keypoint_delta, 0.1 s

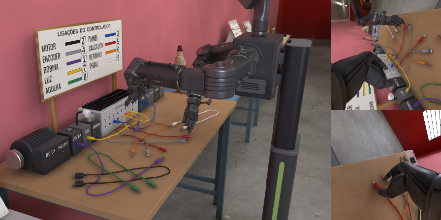R 122 612 1489, -26 97 -1, -1 -2 -100, 16, tips 12 19 105, 13 60 105, 6 36 62, -8 33 55, -18 33 50. L -124 413 1265, -51 82 26, -46 0 -89, 17, tips 13 -18 104, 13 -60 105, 6 -36 62, -8 -34 56, -18 -33 50. Base. Camera 652, 1 33 94, 100 -2 0

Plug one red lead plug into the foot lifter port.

R493525500499500495501500504t500500500i500499500m499500500r500500500l500500500 L500500500502500504497500496t500500500i500500500m500500500r500500500l500499500 B500500500
